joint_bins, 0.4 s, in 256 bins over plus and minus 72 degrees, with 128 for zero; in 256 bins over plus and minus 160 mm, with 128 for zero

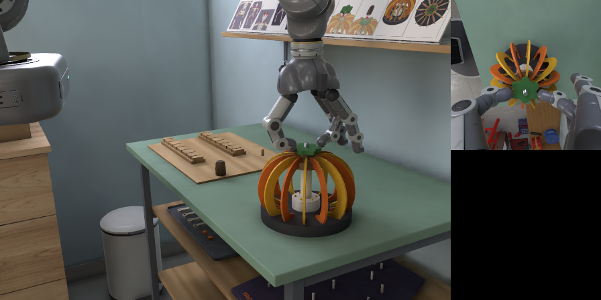R joints -30 46 -36 105 29 48 -45, 601 15 150, 2 1 -100, 100 5 2, 45, tips 0 -36 158, 30 96 176, 0 32 160, -30 95 176. Torso joints 866. Base. Camera 232 -800 414, 23 93 -29, 97 -25 -3

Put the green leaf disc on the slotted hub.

128 129 129 128 129 127 128 50 128 125 129 128 128 128 128 133 130 128 128 128 128 128 128 128
